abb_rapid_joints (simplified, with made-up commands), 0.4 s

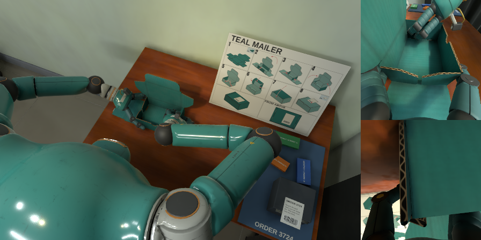R joints 77 44 -90 123 13 -86 23, 465 -81 773, 70 3 -71, 5 99 9, 5, tips 0 -12 129, 12 10 126, -12 11 130. L joints 55 58 -64 97 137 -34 1, 432 51 780, 1 -91 -42, -100 -2 1, 124, tips 0 71 146, 12 -70 146, -12 -70 147. Torso joints 442. Base. Camera 22 -250 1644, 43 17 -89, 34 -94 -1
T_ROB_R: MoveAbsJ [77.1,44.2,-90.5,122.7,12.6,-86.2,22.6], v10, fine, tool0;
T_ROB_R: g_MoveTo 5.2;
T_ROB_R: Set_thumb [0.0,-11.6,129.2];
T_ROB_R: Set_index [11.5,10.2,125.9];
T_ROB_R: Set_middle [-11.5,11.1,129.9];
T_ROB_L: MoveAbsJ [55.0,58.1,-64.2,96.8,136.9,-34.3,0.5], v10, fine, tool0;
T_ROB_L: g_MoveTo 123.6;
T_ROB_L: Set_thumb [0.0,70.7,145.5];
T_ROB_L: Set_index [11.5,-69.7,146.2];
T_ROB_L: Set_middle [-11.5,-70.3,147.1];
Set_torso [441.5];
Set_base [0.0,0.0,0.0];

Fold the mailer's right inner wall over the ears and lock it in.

T_ROB_R: MoveAbsJ [75.8,36.2,-95.1,117.3,3.3,-98.9,25.1], v80, fine, tool0;
T_ROB_R: g_MoveTo 0.0;
T_ROB_R: Set_thumb [0.0,-9.3,128.7];
T_ROB_R: Set_index [11.5,14.1,128.8];
T_ROB_R: Set_middle [-11.5,4.1,125.9];
T_ROB_L: MoveAbsJ [55.1,57.9,-64.2,96.7,136.9,-34.3,0.5], v10, fine, tool0;
T_ROB_L: g_MoveTo 107.3;
T_ROB_L: Set_thumb [0.0,65.7,147.5];
T_ROB_L: Set_index [11.5,-63.7,148.2];
T_ROB_L: Set_middle [-11.5,-67.6,148.2];
